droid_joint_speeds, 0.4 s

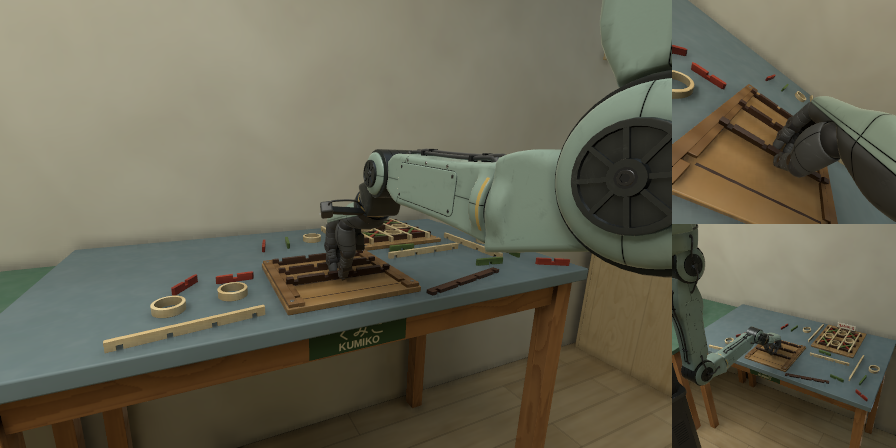R joints -9 -10 102 2 -45 -1, 541 98 37, 18 4 -98, 97 17 18, 5, tips 18 44 149, 31 67 150, 8 68 150, -13 50 71. Torso joints 776. Base. Camera -103 214 278, 96 -16 -22, -16 -99 0

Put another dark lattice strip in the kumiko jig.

[-0.01, 0.16, -0.06, -0.02, -0.37, 0.02, 1.00, 0.000, 0.000, 0.000, 0.000, 0.000, 0.000, 0.000, 0.000, 0.000, 0.000, 0.000, 0.000, 0.000, 0.000, 0.000, 0.000]
